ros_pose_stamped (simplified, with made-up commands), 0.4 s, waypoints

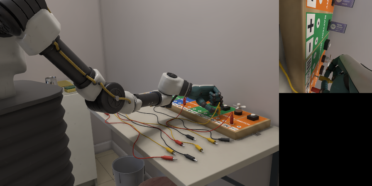R 586 -455 923, -19 -86 -48, 97 -23 3, 1, tips 18 35 107, 19 56 108, 7 45 65, -10 42 58, -21 41 52. Base. Camera -292 -756 1261, 76 59 -28, 60 -80 -5
pose: {position: {x: 0.5860, y: -0.4547, z: 0.9226}, orientation: {x: 0.679, y: 0.527, z: -0.392, w: 0.328}}
gripper: {position: 0.0010}
thumb: {thumb_x: 0.0181, thumb_y: 0.0345, thumb_z: 0.1067}
index: {index_x: 0.0190, index_y: 0.0563, index_z: 0.1079}
middle: {middle_x: 0.0067, middle_y: 0.0447, middle_z: 0.0651}
ring: {ring_x: -0.0098, ring_y: 0.0424, ring_z: 0.0575}
little: {little_x: -0.0213, little_y: 0.0409, little_z: 0.0523}
base: {forward: 0.0000, left: 0.0000, turn_left: 0.000}

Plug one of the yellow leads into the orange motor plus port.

pose: {position: {x: 0.5864, y: -0.4527, z: 0.9163}, orientation: {x: 0.678, y: 0.528, z: -0.395, w: 0.325}}
gripper: {position: 0.0004}
thumb: {thumb_x: 0.0188, thumb_y: 0.0386, thumb_z: 0.1052}
index: {index_x: 0.0196, index_y: 0.0523, index_z: 0.1058}
middle: {middle_x: 0.0067, middle_y: 0.0447, middle_z: 0.0646}
ring: {ring_x: -0.0102, ring_y: 0.0429, ring_z: 0.0570}
little: {little_x: -0.0212, little_y: 0.0414, little_z: 0.0519}
base: {forward: -0.0001, left: -0.0001, turn_left: -0.001}
